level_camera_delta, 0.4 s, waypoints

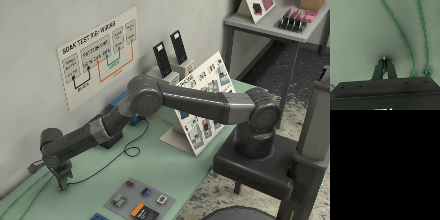R -390 1062 943, 0 100 0, -67 0 74, 11. Base. Camera 1074, 0 60 80, 100 1 0

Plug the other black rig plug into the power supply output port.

R515434515500513500489 B500500500
